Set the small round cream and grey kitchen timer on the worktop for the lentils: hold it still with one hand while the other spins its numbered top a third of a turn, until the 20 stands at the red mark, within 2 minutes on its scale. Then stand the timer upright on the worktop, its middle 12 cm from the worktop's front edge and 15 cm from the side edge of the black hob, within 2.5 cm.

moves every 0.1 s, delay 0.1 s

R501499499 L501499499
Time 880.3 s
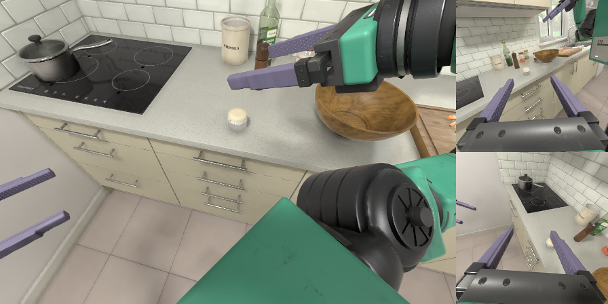C553 R506536316435550558564494577080e591561287 L429574287578507562562507422080e417596192

R502500504499500499500 L502500502
R504502512497499498500 L505501507499499501500
R507506523494498496500 L509502514498498502500
R510511535491498494500 L513503521498497503500
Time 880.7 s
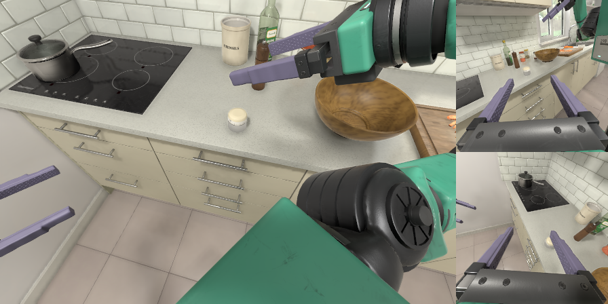C553 R507537320436553555563496577080e591561288 L430575289577508563563507422080e417596193

R511518540491498493500 L515504525498496503500
R510524540493499494500 L516505526497496503500
R509529537494499495500 L516505526497496503500
R509532533495499495500 L516504525498496503500
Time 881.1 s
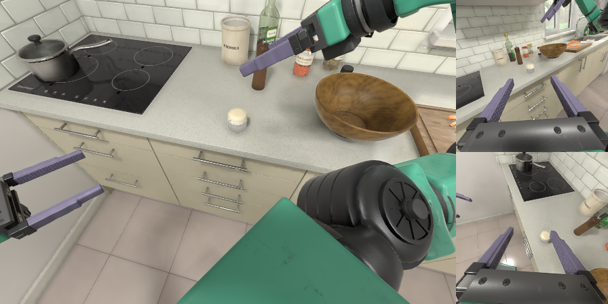C553 R511546338440566546560500580080e591559287 L437577300573514566566506425080e416597197

R509535530496500495500e500502499 L516504524498495503500
R508538528497500496500 L516504524498495503500
R506540526498500497500 L515504525498495503500
R505541523498500497500 L515505525497495503500
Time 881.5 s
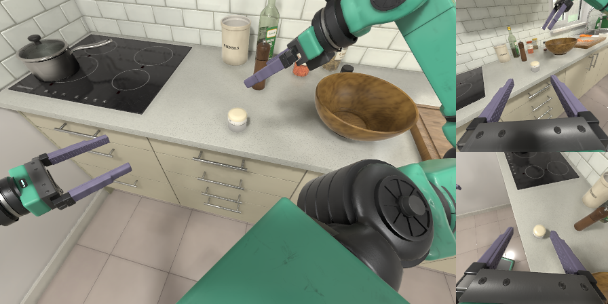C553 R514562351444572540559502581080e591559287 L444579312568520570571507430080e416597205

R504542520499499497500 L516505524498495503500
R503544518500499497500e500503499 L515506524498495503500
R500545516500499498500e499504502 L515506524498495503500
R498544514500499499500e499502503 L515505524498495503500
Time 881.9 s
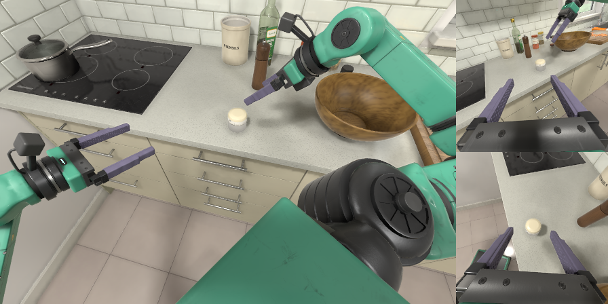C553 R515582361446575538558501581080e591559286 L451582324562526574575508434080e416596213

R497537510500499499500e499501504 L513504519498496503500
R496525505500499499500 L509503512499497502500
R497513501 L504502506
R498505499 L501500501500499500500
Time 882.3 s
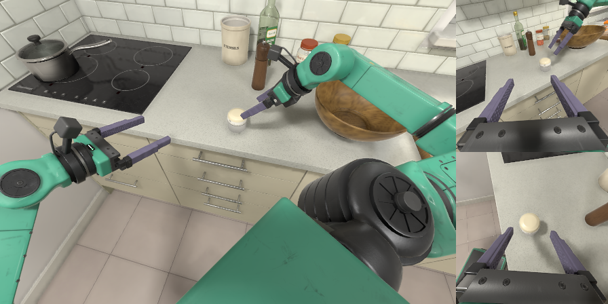C553 R514597365447577536557501582080e591559287 L456584332557529577578509438080e417595220

L500499499
hold
hold
hold
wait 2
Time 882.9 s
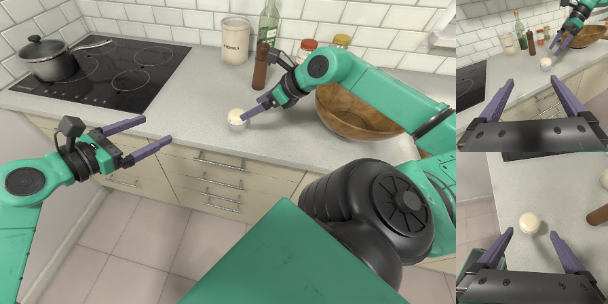C553 R513598365447577536557500582080e591559288 L456584332557530577578509439080e417595220

R500498497 L499498497
R500498497
hold
hold
R495504500
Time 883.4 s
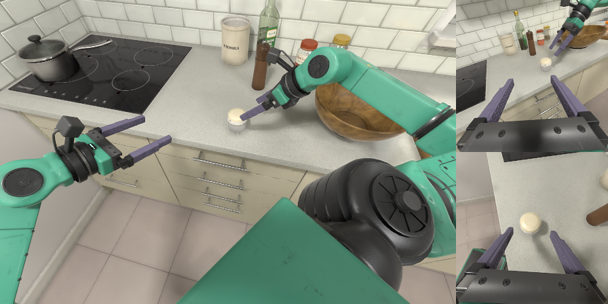C553 R513598365447576536557500582080e591559288 L456584332557530577578509439080e417595220

R489509502
R485514505
R483518506
R485518506
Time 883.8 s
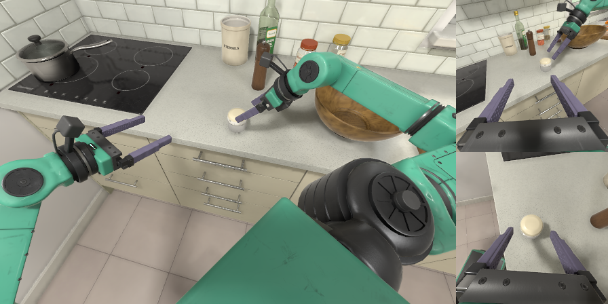C553 R509602366447577536557501582080e590558291 L456584332557530577579509439080e417595220

R488514505
R493509503
R496504501
R498501500
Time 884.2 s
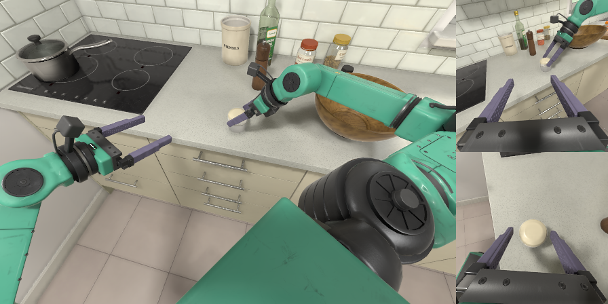C553 R504609369447577536557501582080e588557297 L456584332557530577578509439080e417595220

hold
hold
R500499498501500499460
R500499498501500499460
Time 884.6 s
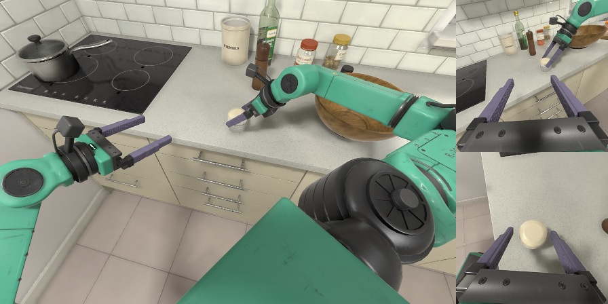C553 R503609370447577536557500582080e587557298 L456584332557530577578509439080e417595220

R500499498500500500460
R500499499500500500460
R500498499500500500490 L501499499
R500495499499500501490 L503500503499499501500
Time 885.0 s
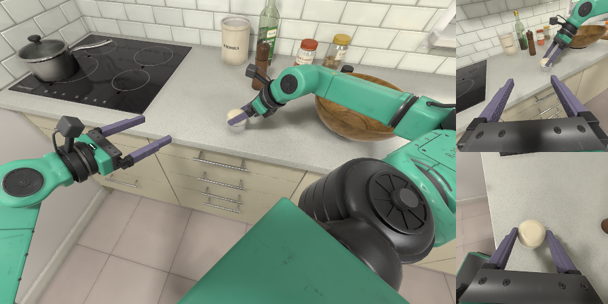C553 R503609370447577537557500582060e587557298 L456584332557530577578509439080e417595220

R499489498497500503490 L505502508499497501500
R494479499495499507500e498504503 L509504515499496502500
R488471501493498509500e495503509 L513506520498495503500
R481471503491497510500e492500515 L514506522498495503500
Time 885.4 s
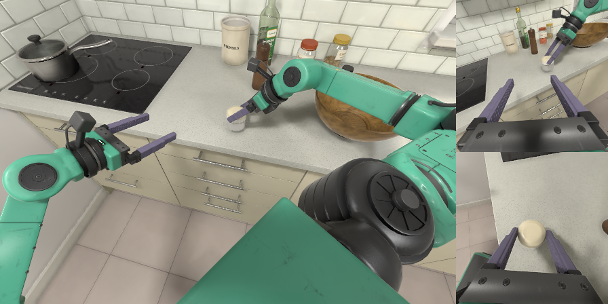C553 R502603370442575531555509583060e586557300 L459585338552532579581510442080e418593226

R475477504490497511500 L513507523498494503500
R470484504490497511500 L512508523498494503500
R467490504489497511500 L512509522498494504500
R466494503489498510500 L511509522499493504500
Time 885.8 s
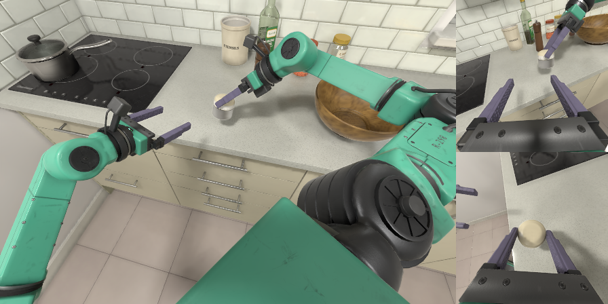C553 R490594372429568516548531582060e580555309 L465589348544537582585512449080e422590234

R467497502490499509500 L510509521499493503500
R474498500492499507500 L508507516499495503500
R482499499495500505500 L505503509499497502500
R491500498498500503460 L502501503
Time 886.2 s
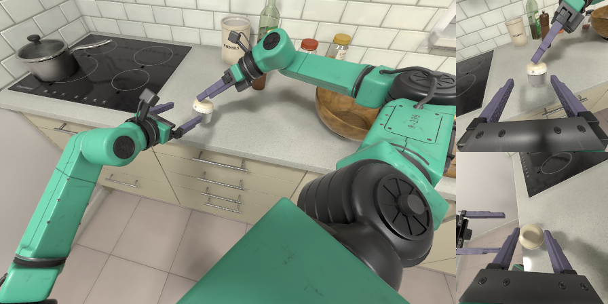C553 R478594373421562505542547578051e574552315 L469593357536541584588515455080e426588240

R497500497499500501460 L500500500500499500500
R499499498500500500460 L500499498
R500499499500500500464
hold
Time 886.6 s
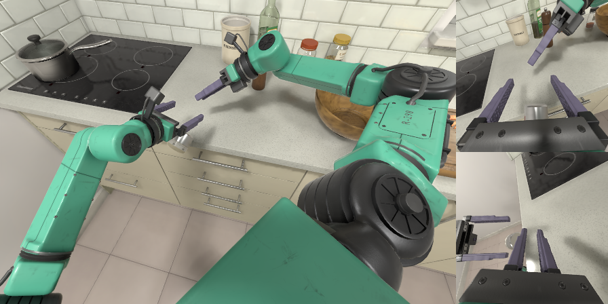C553 R475594373420560504541550577010e572552317 L469593358534541584589515457080e426588241

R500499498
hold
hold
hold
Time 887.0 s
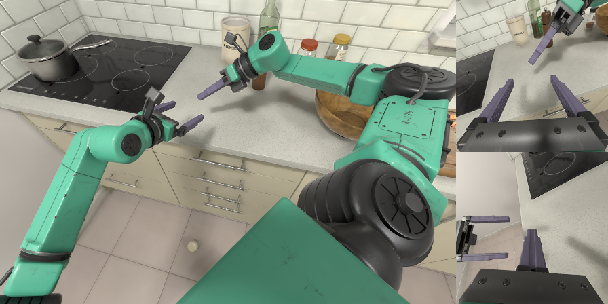C553 R476594373420560503541550576000e572552317 L469593358534541584589515457080e426588241

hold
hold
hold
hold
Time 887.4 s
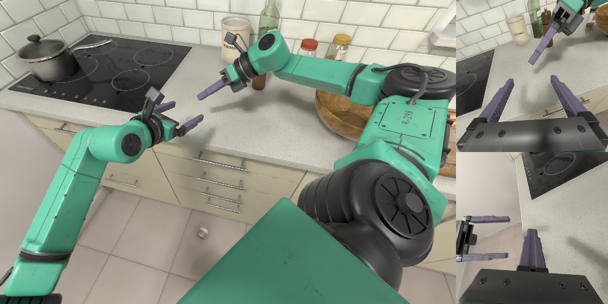C553 R476594373420560503541550576000e572552317 L469594358534541584589515457080e426588241

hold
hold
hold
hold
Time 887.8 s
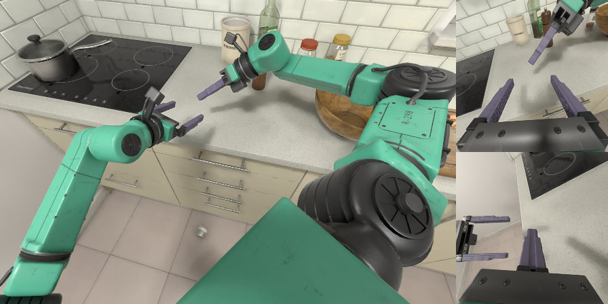C553 R476594373420560503541550576000e572552317 L469593358534541584589515457080e426588241

hold
R505493493500500500540 L496499492499500500500
R511486487501500501540 L490499484497500501500
R518476477502500502540 L484499474495500501500
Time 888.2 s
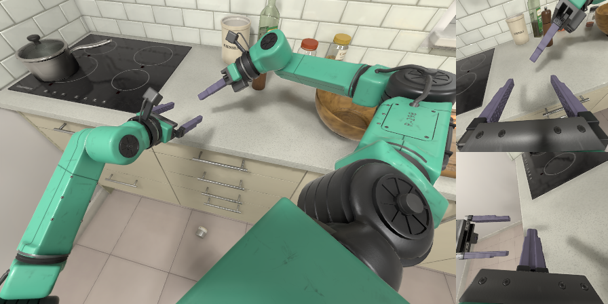C553 R477592371420559504541550576000e573552316 L468594356534543584589515456080e426588240

R523468470502501502540 L479501466493499501500
R525465467503502501540 L476505463492499501500
R525466466503502500500 L475510464491500501500
R525466467503502500500e516512468 L477518466491500501500
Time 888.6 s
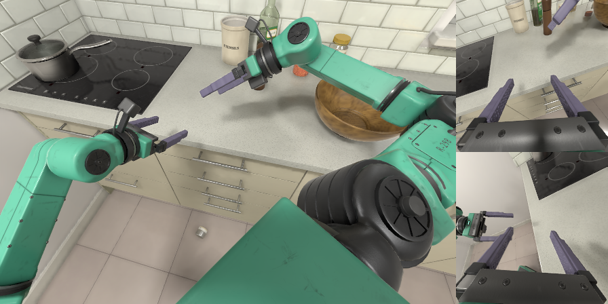C553 R487579360418557509542548577080e583557304 L458595342532552579589512456080e418589232

R524466467503502499500e512512471 L479524469491499501500
R523466466503503499500e509510473 L481530474492499501500
R523466465503503498500e508508474 L484535478492500501500
R523466464504504498500e505507476 L487538482491500502500
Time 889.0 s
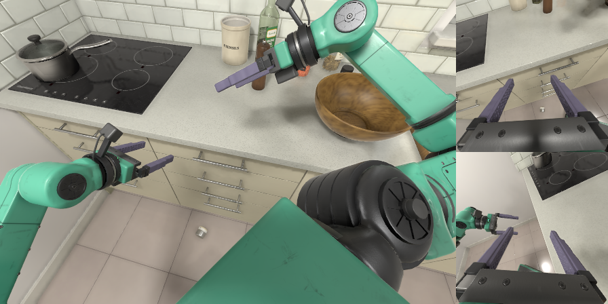C553 R498564346420557516546543578080e590562290 L450607330531562572589507456080e413590221

R522467463504504497500e504507479 L490541487491499502500
R521468463505505497500e502506483 L493543491492499501500
R521469463505505497500e501504487 L495543494492499501500
R520470461505506497500e501503489 L498542497492499502500
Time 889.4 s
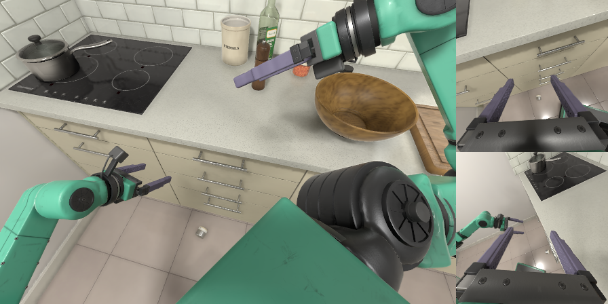C553 R508550330424559527554535576080e591565280 L446626326529571564590503456080e413592217

R519473462505506497500e501501492 L499540499492499502500
R515479469504504498500 L499532499494500501500
R510485478503503499500 L499521500496500501500
R505492488 L500510500
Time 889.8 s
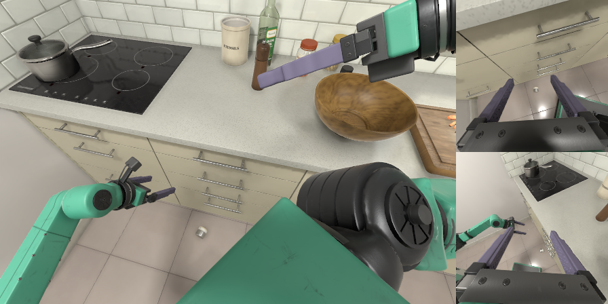C553 R516540317429559538562527573080e592566276 L445642325527578556590500456080e417594220

hold
hold
hold
hold
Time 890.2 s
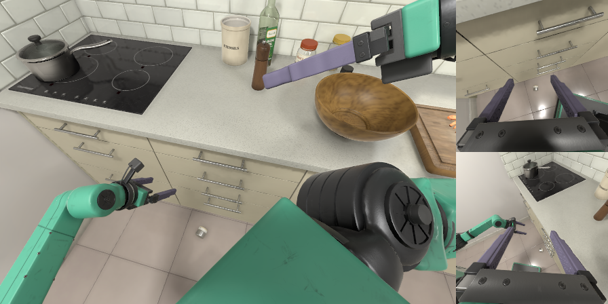C553 R516539315429559539563526573080e592566276 L445644326527579555590500456080e417595221

Le493493502
Le486484504
Le484480505
Le485479506
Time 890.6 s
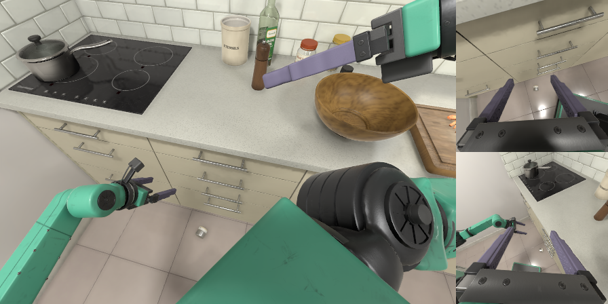C553 R516539315429559539563527573080e592566276 L445644326526579556590501456080e413589222

Le487479507
Le489479507
Le490478508
Le492481507
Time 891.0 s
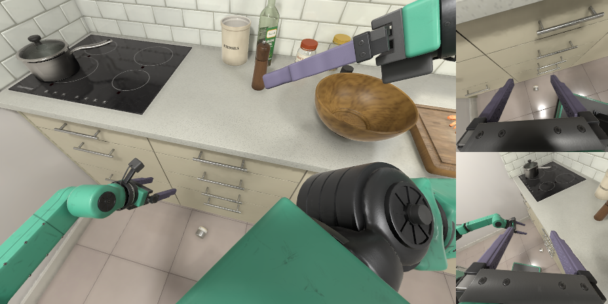C553 R516539315429559539563527573080e592566276 L445644326526579556590501457080e408582225

hold
hold
hold
R500500498
R500502498 L500502499
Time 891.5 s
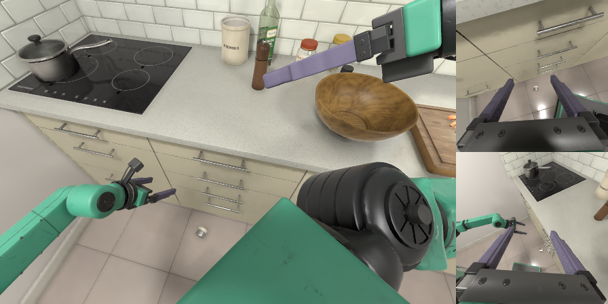C553 R516539315429559539563527573080e592566276 L445643326527579556590500456080e406577226

R500505499e500507501 L500506499e500506501
R500509499e500510502 L500509499e499510500
R500512499e500513501 L500511499e499513500
R500515498e500516500 L500514499e500516500
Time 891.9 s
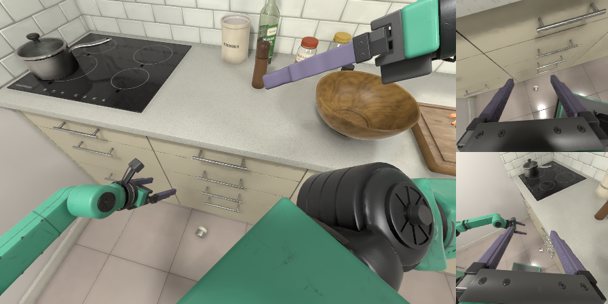C553 R516539315429559539562527573080e592566276 L445644326527579555590500456080e406577227

R500518498e500519500 L500518499e500519500
R500520498e500521500 L500520499e500521500
R500523498e500523498 L500523499e501522500
R500524498e499525497 L500524499e501523500
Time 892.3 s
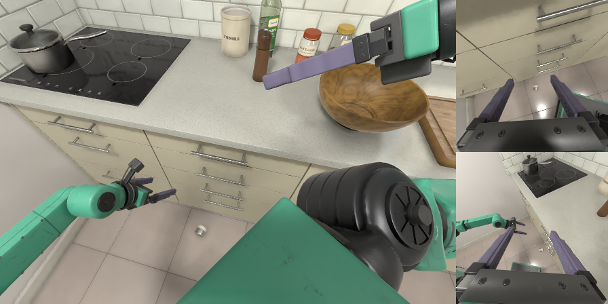C553 R516540315429559539563527573080e592566276 L445644326527579556590500456080e407577227

R500522499e499523498 L500522499e501522500
R500519499e500520499 L500519499e500519500
R500518498e500519500 L500518499e500519500
R500517498e500518501 L500517499e499519500
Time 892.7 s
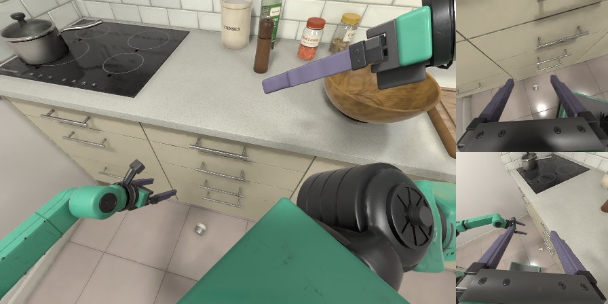C553 R516541315429559539562527573080e592568275 L445645326527579556590500456080e407578227

R500519499e500520500 L500519499e500520500
R500519499e500520500 L500519499e500519500
R500518498e500519500 L500518499e500519500
R500517498e500518501 L500517499e499519500
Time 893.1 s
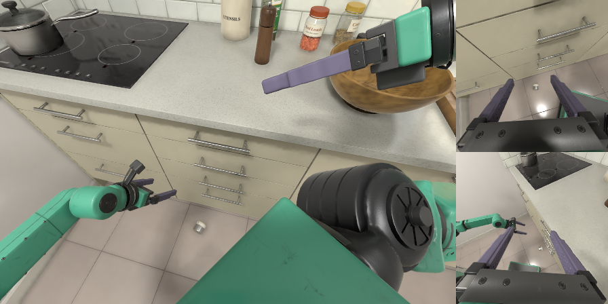C553 R516541315429559539562527573080e592568275 L445646326527579556590500456080e407578227

R500519498e500520500 L500519499e500520500
R500519499e500520500 L500519499e500520500
R500518499e500519500 L500518499e500519500
R500518499e500519500 L500518499e500518500
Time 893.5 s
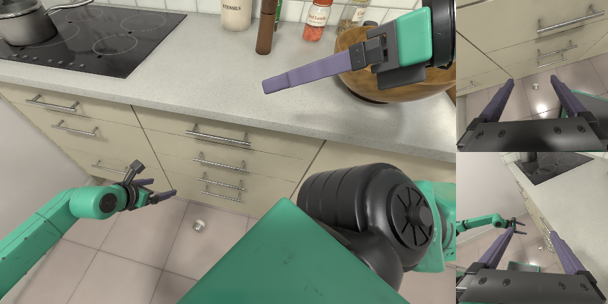C553 R516541315429559539562527573080e592569275 L445645326527579556590500456080e407579227

R500517498e500518500 L500516499e499518500
R500518498e500519500 L500518499e500520500
R500517499e500518501 L500518499e500519500
R500517499e500518500 L500517499e500518500
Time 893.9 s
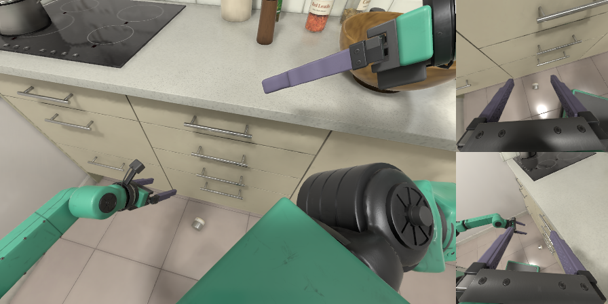C553 R516541315429559539562527573080e592568275 L445645326527579556590500456080e407578227

R500517498e500517500 L500516499e499517500
R500519498e500520499 L500519499e500519500
R500518499e500519501 L500518499e500519500
R500517499e500518501 L500517499e500519500
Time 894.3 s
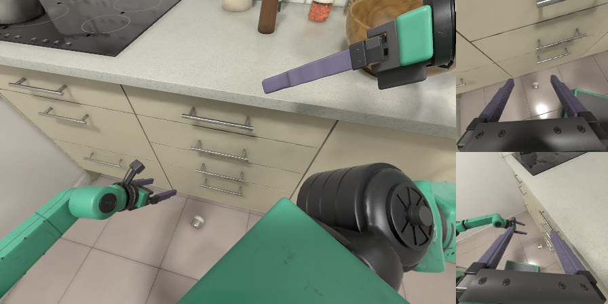C553 R516541315429559539563527573080e592568275 L445645326527579556590500456080e407578227

R500517499e500518500 L500517499e500519500
R500518498e500519500 L500518499e500519500
R500518498e500519500 L500518499e500519501
R500517499e500518500 L500517500e500519500
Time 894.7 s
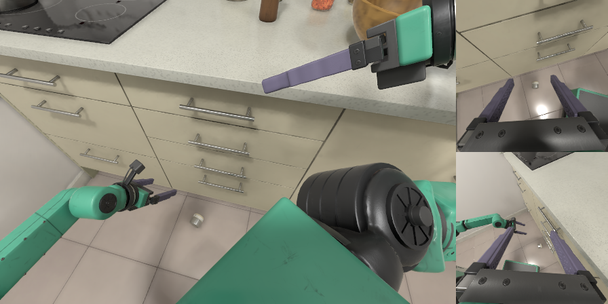C553 R516541315429559539562527573080e592568275 L445645325527579555590500456080e407578227

R500517499e500518500 L500517500e500518500
R500517499e500518500 L500517499e500518500
R500518499e500519499 L500518499e500518500
R500518499e500519500 L500518499e500518500
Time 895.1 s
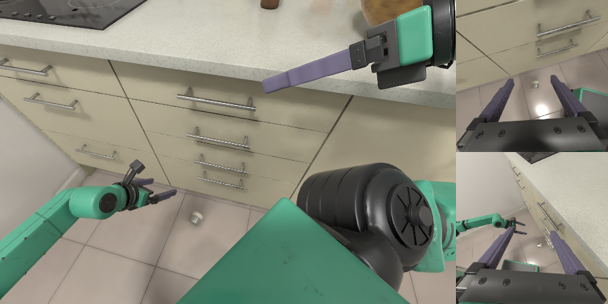C553 R516541315429559539562527573080e592567275 L445645326527579556590500456080e407578227

R500518498e500519500 L500518499e500518500
R500516498e500517501 L500516499e499518500
R500518499e500518500 L500517499e500519500
R500518499e500519500 L500518500e500519500
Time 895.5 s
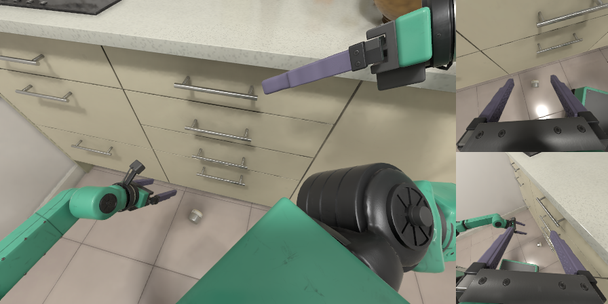C553 R516541315429559539563527573080e592567275 L445645325527579555590500456080e407578227

R500518499e500519500 L500518500e500519501
R500518499e500519500 L500518499e500519500
R500517499e500518500 L500518499e500518500
R500517498e500518500 L500517499e500518500
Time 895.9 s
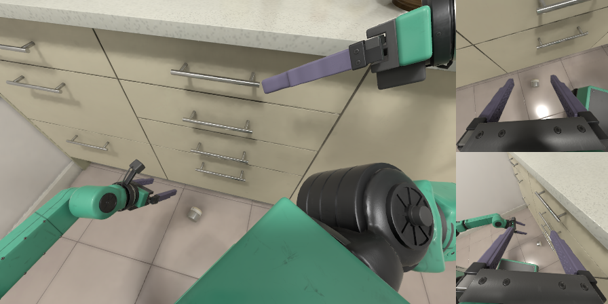C553 R516541315429559539562527573080e592567275 L445645326527579555590500456080e407578227

R500517499e500518501 L500516499e499518500
R500516499e501517502 L500516499e499518500
R500514499e501515504 L500514500e499518500
R500511499e501512504 L500511500e499515500
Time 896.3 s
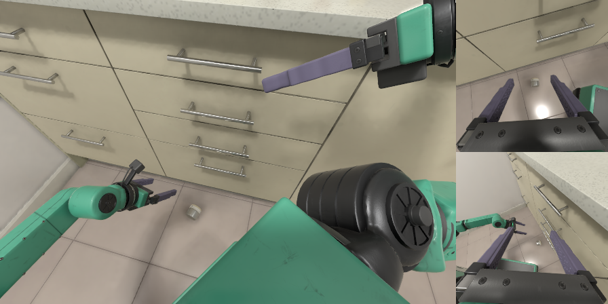C553 R516540315429559539563527573080e592567275 L445645325527579556590500456080e407577227

R500508499e500509502 L500508500e499510500
R500504498 L500505499e500505500
R500501498
hold
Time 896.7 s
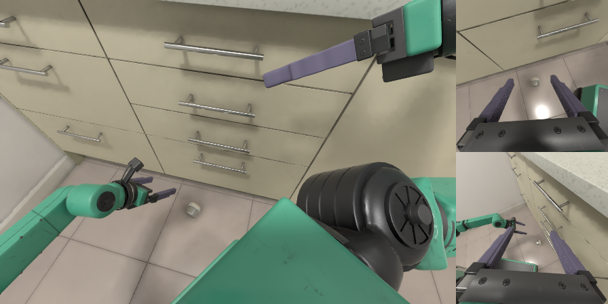C553 R516539315429559539563527573080e592565276 L445643326527579556590500456080e406577227

hold
hold
R500502499 L500502499
R500506499e500507499 L500505499e500507500
R500510499e500511501 L500509500e500511500
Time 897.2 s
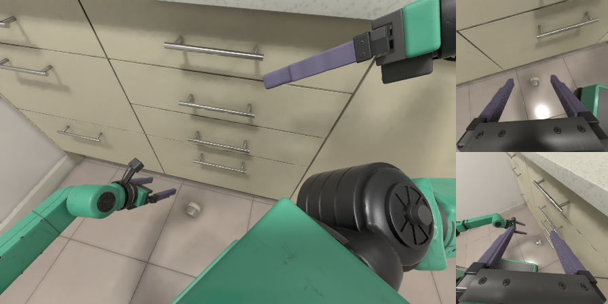C553 R516539315429559539562527573080e592566276 L445644325527579555590500456080e406577227

R500513499e500514501 L500513500e500515500
R500516499e500517500 L500517500e500517500
R500520499e500521498 L500521499e500520500
R500524499e499524497 L500523499e501522500
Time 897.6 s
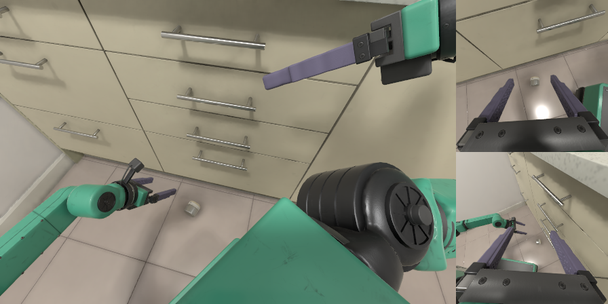C553 R516540315429559539562527573080e592566276 L445644326527579555590500456080e407577227

R500523499e499523497 L500522499e501522500
R500521499e500521498 L500520500e501520500
R500518499e500519500 L500518500e500519500
R500517499e500518501 L500518499e500519500
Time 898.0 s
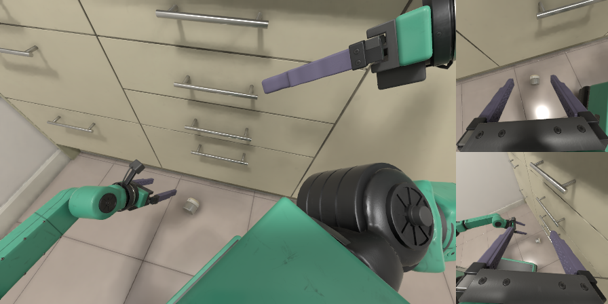C553 R516541315429559539562527573080e592569275 L445645326527579556590500456080e407579227

R500517499e500518501 L500517499e499518500
R500518499e500519500 L500518500e500519500
R500518499e500519500 L500518500e500519500
R500518499e500519500 L500518499e500519500
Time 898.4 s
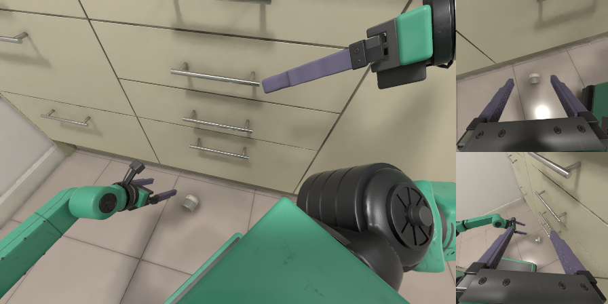C553 R516541315429559539562527573080e592568275 L445645326527579556590500456080e407579227

R500517499e500519500 L500517499e499518500
R500517499e500518500 L500517500e500518500
R500518499e500519500 L500518500e500519500
R500518499e500519500 L500518500e500519500
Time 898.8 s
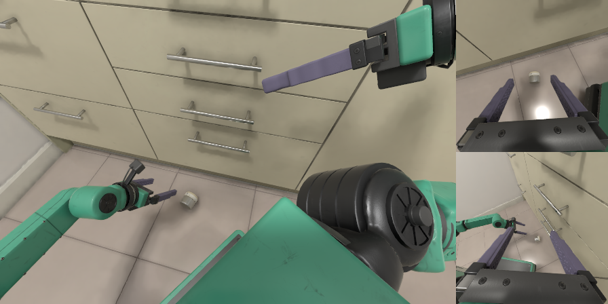C553 R516541315429559539562527573080e592567275 L445645326527579556590500456080e407578227

R500518499e500519500 L500518499e500519500
R500518499e500519500 L500518500e500518500
R500518499e500519500 L500518500e500519500
R500518499e500519500 L500517500e500519500
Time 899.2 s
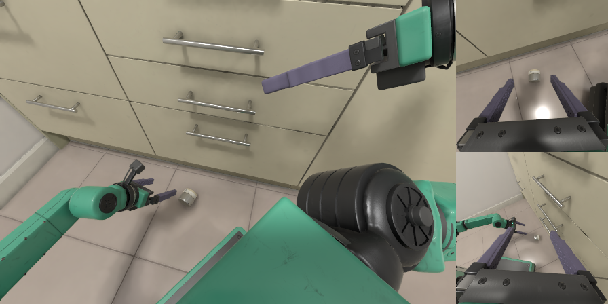C553 R516541315429559539562527573080e591568275 L445646326527579556590500456080e407578227

R500517499e500518500 L500517499e499518500
R500517499e500518500 L500517499e499518500
R500518499e500519500 L500519500e500519500
R500518499e500519500 L500518500e500519500
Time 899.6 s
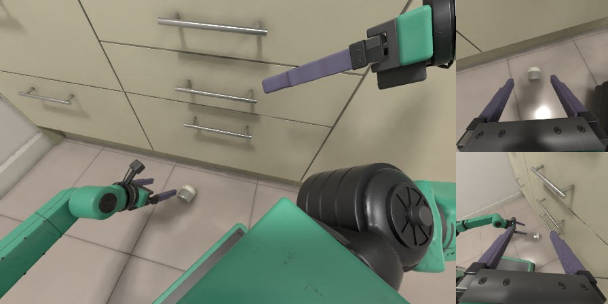C553 R516541315429559539563527573080e592567275 L445645326527579555590500456080e407578227

R500518499e500519500 L500518500e500519500
R500518499e500519500 L500518500e500519500
R500518500e500519500 L500518499e500519500
R500517500e500518500 L500517499e500518500
